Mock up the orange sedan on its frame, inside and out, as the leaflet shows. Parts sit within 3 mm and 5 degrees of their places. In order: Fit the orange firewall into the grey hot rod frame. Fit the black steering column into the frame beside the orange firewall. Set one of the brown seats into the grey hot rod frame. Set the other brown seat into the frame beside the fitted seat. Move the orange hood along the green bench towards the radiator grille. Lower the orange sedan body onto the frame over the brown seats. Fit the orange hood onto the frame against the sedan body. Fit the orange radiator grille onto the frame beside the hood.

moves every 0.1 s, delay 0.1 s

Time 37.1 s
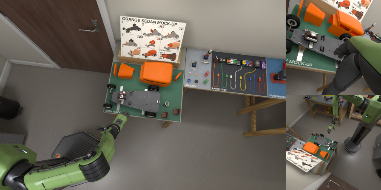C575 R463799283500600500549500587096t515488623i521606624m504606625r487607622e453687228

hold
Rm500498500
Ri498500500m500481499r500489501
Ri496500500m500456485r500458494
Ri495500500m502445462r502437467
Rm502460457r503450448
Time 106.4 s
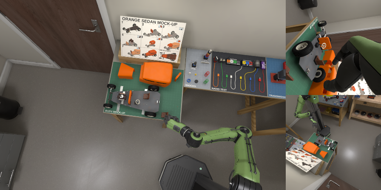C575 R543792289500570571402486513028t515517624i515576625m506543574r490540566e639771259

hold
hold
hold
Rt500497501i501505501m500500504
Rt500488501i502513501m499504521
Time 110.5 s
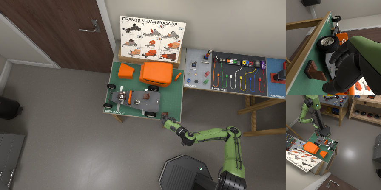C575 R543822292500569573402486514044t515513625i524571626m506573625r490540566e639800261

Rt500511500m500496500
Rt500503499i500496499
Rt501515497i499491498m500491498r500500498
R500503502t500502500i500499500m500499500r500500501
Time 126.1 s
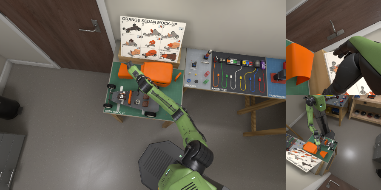C575 R485798371506584554426467559096t515488623i522604625m504606625r487607621e557788291

hold
hold
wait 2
R498503503496504505500
R496505506493508510500
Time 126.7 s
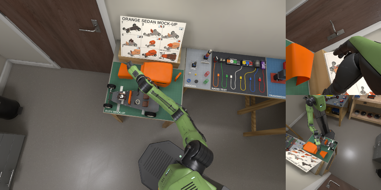C575 R484798371506584554426467559096t515488623i522604625m504606625r487607621e557788291

R495506507491510513500
R496506506491511513500
R496505506491511513500
R497504505492510512500
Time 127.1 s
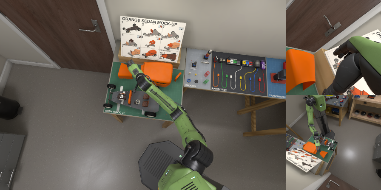C575 R482800373498590543441464573096t515488623i522604625m504606625r487607621e554787292

R497504505492510512500
R497504505492510512500
R498504505492511512500
R498504505492511512500
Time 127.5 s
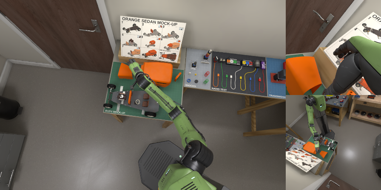C575 R481802375487593533460464585096t515488623i522604625m504606625r487607621e552786293

R498505504493511512500
R498504504493510512500
R498505504493511511500
R498505504492511512500
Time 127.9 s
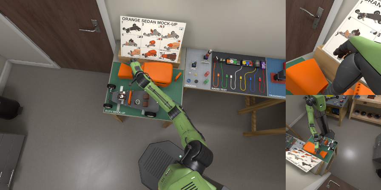C575 R479805377473593525483470594096t515488623i522604625m504606625r487607621e550785294

R498506504492511512500
R498505504493511512500
R498505504493511511500
R498506504493511511500
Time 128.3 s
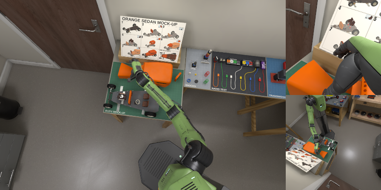C575 R477807378460590520504480598096t515488623i522604625m504606625r487607621e548784294

R497508504492512512500
R497510504492511512500
R495514503494508509500
R495517503496505506500
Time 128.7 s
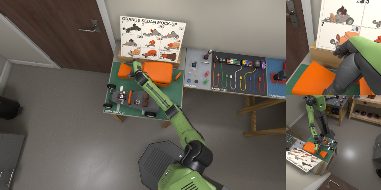C575 R476810380450585518521492597096t515488623i522604625m504606625r487607621e546783294

R497512502497503504500
hold
hold
hold
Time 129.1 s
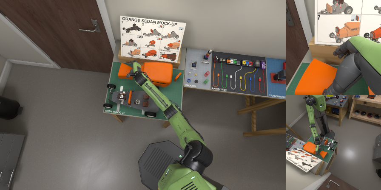C575 R474815381445582517526498596096t515488623i522604625m504606625r487607621e544783294

hold
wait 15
R496511501500499500500
R493522502499498500500
R492525502499498500500
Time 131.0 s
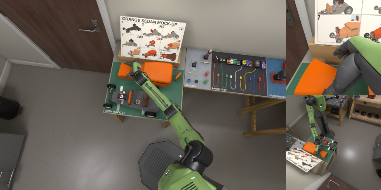C575 R473818381445582516525498597096t515488623i522604625m504606625r487607621e542783293

R493521502499498501500
R495517501
R497512501
R499506501
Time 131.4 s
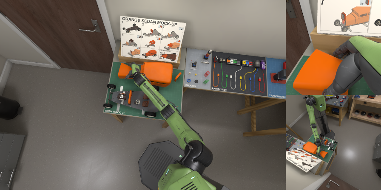C575 R471826382444582514523499597096t515488623i522604625m504606625r487607621e539782293

R500502500500500500500
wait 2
Rt500502501i499499500m500499500r500498500
Rt500510502i499495501m500495500r500494500
Rt500509501i500496500r500494500
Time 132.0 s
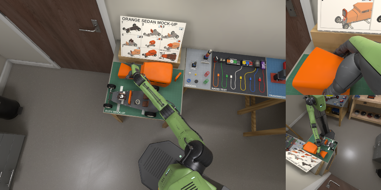C575 R470828382444582513523500597096t515489623i521602626m504606625r487606621e538781294

Ri500502499m500495500r500494500
Rt500499500i500506498m500495500r500494500
Rm500495500r500494500
Rm500495500r500494500
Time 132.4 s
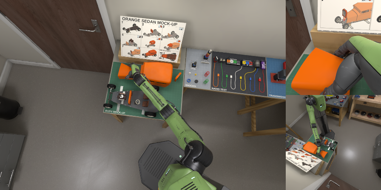C575 R470828382444582513523500597090t515494624i521599626m504598625r487597621e538781294

Rm500495500r500494500
Rm500495500r500494500
Rm500495500r500494500
Rm499495500r500494500
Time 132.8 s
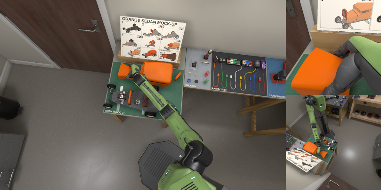C575 R470828382444582513523500597088t515493624i521599626m505593625r488590621e538781294

Rt500506501i500502500m500499500r500505500
Rt500516503i500497501m500499500
Rt500523503i500492502m500496500
Rm500492500
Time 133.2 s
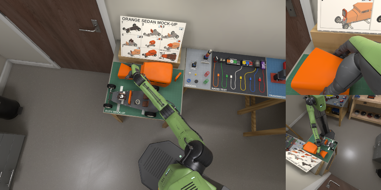C575 R470827382444582513523500597084t515498625i521599626m504594625r487593621e538781294

Rt500516501i500492502m500489499r500499500
Rr500498501
hold
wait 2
R499489500
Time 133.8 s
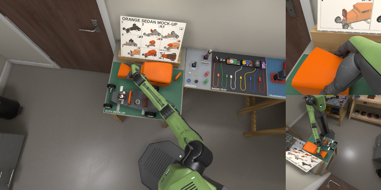C575 R470827382444582513523500597083t515498625i521598627m504593625r488591622e538781294

R500475499500501499500
R503461498502502500500
R506453496503502501500
R509448495504502501500
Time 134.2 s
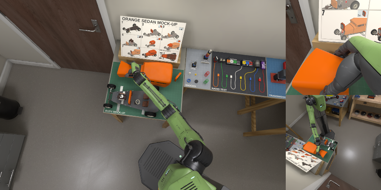C575 R472813381444581517525497597082t515498625i521597627m504593625r487591622e543782294

R510448494505502501500
R511449493506501500500
R512450492507500500500
R516451491508500499500
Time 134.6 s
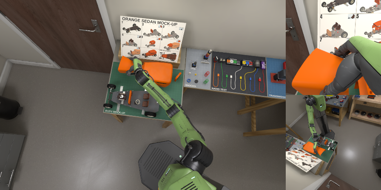C575 R476793379445580524527490596082t515498625i521597627m504593625r487591622e548782296

R521456490508501499500
R532475487509501498500
R541496485509501498500
R540514486507500498500t499517501m501491500
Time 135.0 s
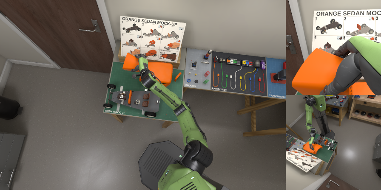C575 R488779375447577535528477593082t515498625i521597627m504593625r487591622e559781298

R532521490504499499500
R518516494
hold
hold
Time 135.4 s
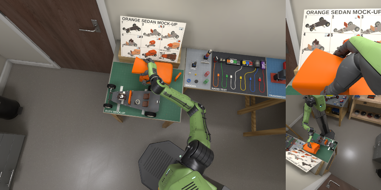C575 R500785371447576539527472592082t514498625i521597627m504593625r487591622e580781296

hold
B499500500
B492500498
B480500495
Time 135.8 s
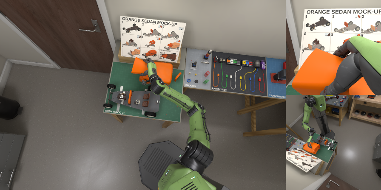C575 R500785371448576539527472592082t514498625i521597627m504593625r487591622e581781295

B466500492
B454500490
B444501487
Rt501517502i499494501r500499500 B439501486
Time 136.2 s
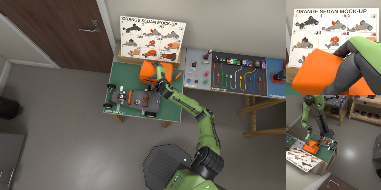C575 R516785363449576540529472591082t514498625i521597627m504593625r487591622e592781288

B439501487
B442501488
B448501489
Rt502519502i499496501m500493500r500501500 B458500491
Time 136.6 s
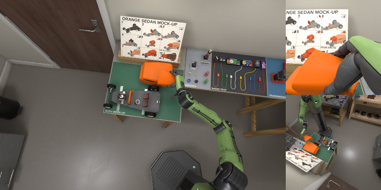C575 R548785347450576543534472590083t514496625i520596627m504592626r488591622e623781267

B470500494
B485500496
B496500504
Rt500517501m501491499r500499500 B501500521
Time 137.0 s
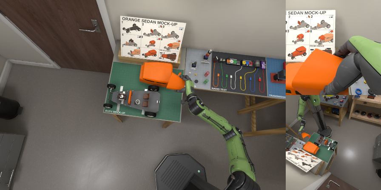C575 R556784342451575543535472589082t515498625i520597627m504593626r487592622e630781261

R497501502 B501500539
R498499499 B500500551
B500500552
B500500542
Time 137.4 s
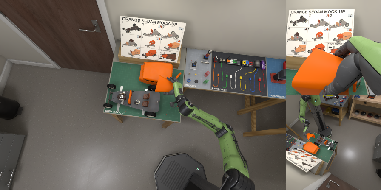C575 R534785337446576537524472593082t515498625i520597627m504593626r488591622e620781265

B500500523
hold
R503500500
Rt499517501i501494501r500501500
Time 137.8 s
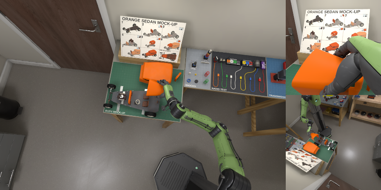C575 R523785333444576533518472594082t515498625i520597627m504593626r488591622e611781266

hold
hold
Ri500495501r500499500
R500499500
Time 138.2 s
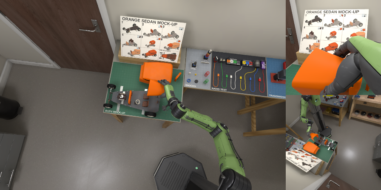C575 R524785333444576534518472594082t515498625i521597627m505593626r487592622e611781266

hold
Rt499517501i500493501m500489499r500498500
hold
R508508499499502501500
R522522497497504502500
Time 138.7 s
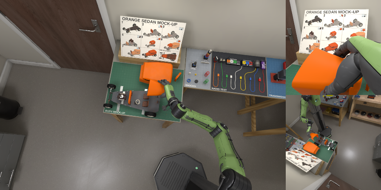C575 R524785333444576534519472594082t514498625i521596627m504593625r487591622e613781266

R534532496495507503500
R538535496493509503500
R537536496492510503500t501518501
R536537495492510503500
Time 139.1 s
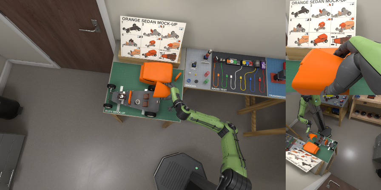C575 R536797332444576534528479594082t514498625i521596627m504593625r487591622e625777265

R536538496493510503500
R536539496493509503500
R529539497493507503500
R519538499494504501500
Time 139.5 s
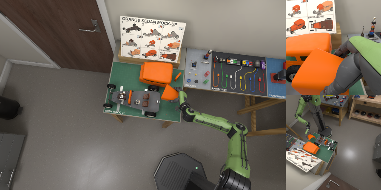C575 R552813330445577533542491590082t515498625i521596627m504593625r487591622e636773263

R509528500496501500500
R502513499498500500500
R500503499
hold
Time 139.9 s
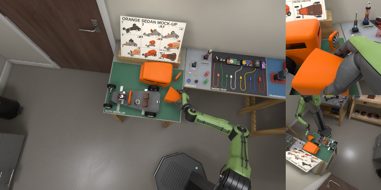C575 R557824330445578530545498589082t515498625i521596627m504593625r487591622e638775260

hold
R500500500
R500501501500500499500
R500503501
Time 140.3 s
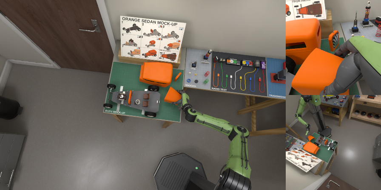C575 R557825330445578530545498589082t515498625i521596627m504593625r487591622e637775260

R500503500
R500503500499500500500
R500503500
R500504500
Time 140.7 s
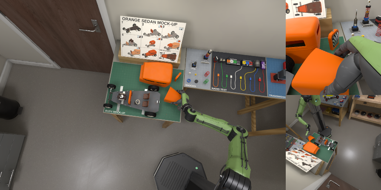C575 R557827330446579529545498589082t515498625i521596627m504593625r487591622e637777259

R500504500
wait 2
Rt500517501i500495501m500490500
Rt500508501i500497501m500495500r500499500
Rt500499500i500501500m500501500r500501500
Rt500498500i500501500m500501500r500502500
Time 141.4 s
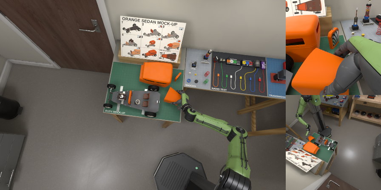C575 R557828331446579529545498589083t515497625i521597627m504593626r487591622e636777259

Rt500498500i500502499m500503500r500503500
Rt500497500i500503499m500504500r500504500
Rt500494499i500504499m500511500r500512500
Rt500494499i500505499m500510500r500510500
Ri500504499r500509499
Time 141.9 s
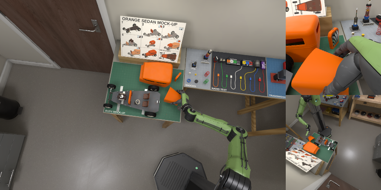C575 R557828331446579529545498589096t515491624i521602625m504602626r487600622e636777259

hold
Rt500499500
Rr500501500
Ri500501500
hold
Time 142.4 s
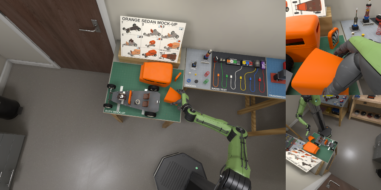C575 R557828331446579529545498589096t515488623i521605624m504606626r487606621e636777259

hold
R501496499
R502490498501500500500
R504483497503500498500
R506479497504499496500
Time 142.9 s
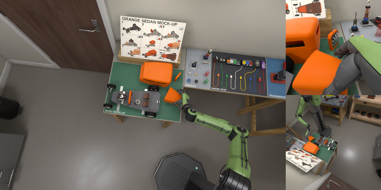C575 R558824330447579530545496589096t515488623i521604625m504606626r487607622e638774261

R506481497504497492500
R505486497504496488500
R504489498504495484500
R504490498503494482500
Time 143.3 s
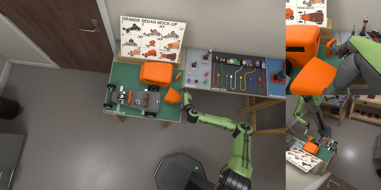C575 R561817329459585533538484591096t515488623i521604625m504606626r487607622e640769264

R503491498503494482500
R504492499502494482500
R504493499501494482500
R504494499501494482500
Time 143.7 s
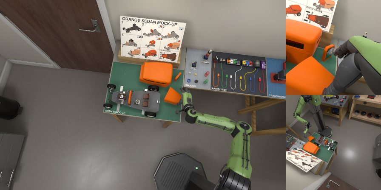C575 R564814328480592533524472593096t515488623i521604625m504606626r487607622e638769265

R504494498500494482500
R503494499499494482500
R504494499498494482500
R504494499498494482500
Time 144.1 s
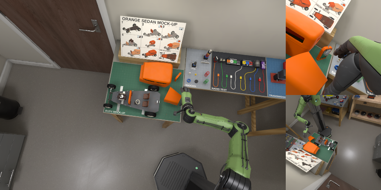C575 R566812328499595531510469595096t515488623i521604625m504606626r487607622e636771265

R504495499497494482500
R505495499497493483500
R505495499497493483500
R505495499496493483500
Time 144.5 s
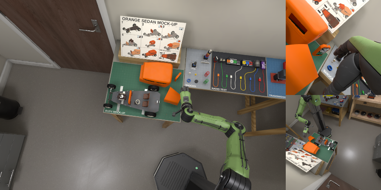C575 R569809327524593528490474596096t515488623i521604625m504606626r487607622e631773266

R505496499495493483500
R505496499495493483500
R506495499495493483500
R506495499494492483500
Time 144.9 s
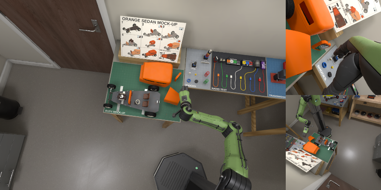C575 R572808327542587525477484596096t515488623i521604625m504606626r487607622e628775266

R507495499494492483500
R508494498494492483500
R508494498494493484500
R508494498494493485500
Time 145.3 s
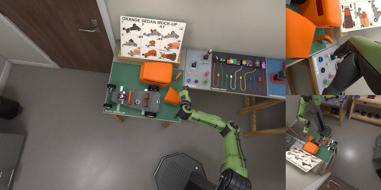C575 R576805326561575523462502593096t515488623i521604625m504606626r487607622e625776267

R507495499496495489500
hold
hold
hold
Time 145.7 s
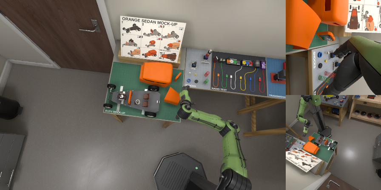C575 R578803326567570524459509591096t515488623i521604625m504606626r487607622e624775267

hold
Ri501502500r500498501
Ri502502500r500475500
Ri502501500m501500500r501445484
Ri502500500m502500500r502442458
Rr503464450
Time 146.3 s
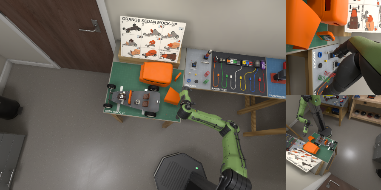C575 R578803326567570524459509591096t515488623i523606624m505606626r488551604e624775267

Rr502488466
hold
Rr500499494
Rr500501496 B500500501
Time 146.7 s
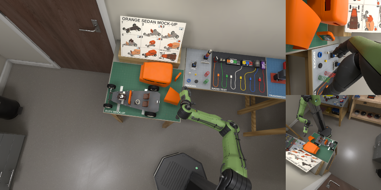C575 R578803326567570524459509591096t515488623i524606624m506606626r490539570e624775267

Rr500501497 B500500508
B500500521
B500500536
R498500499 B500500549
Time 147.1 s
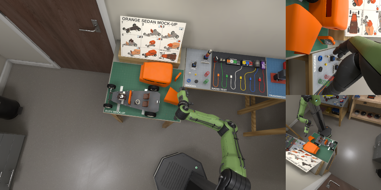C575 R572803325566570526455509589096t515488623i524606624m506606626r490540566e622775268

B500500559
B500500567
R499499500 B500500573
B500500576
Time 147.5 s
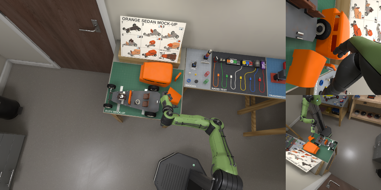C575 R537803317559570539438509578096t515488623i524606624m506606626r490540566e597775271

B500500575
B500500571
R500500499500500500500 B500500565
B500500557
